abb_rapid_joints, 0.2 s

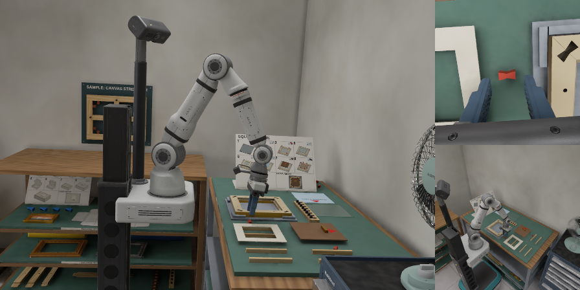R joints 20 22 132 -5 33 -16, 388 -131 72, -14 0 -99, -1 100 0, 38. Torso joints 525. Base. Camera 115 -1639 567, 8 98 -16, 100 -8 5
MoveAbsJ [19.9,22.5,131.8,-5.1,33.4,-16.2], vmax, fine, tool0;
g_MoveTo 37.8;
Set_torso [524.9];
Set_base [0.0,0.0,0.0];

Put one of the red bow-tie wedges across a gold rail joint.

MoveAbsJ [20.1,24.6,132.5,-5.4,30.1,-16.1], vmax, fine, tool0;
Set_base [-0.2,0.0,0.0];
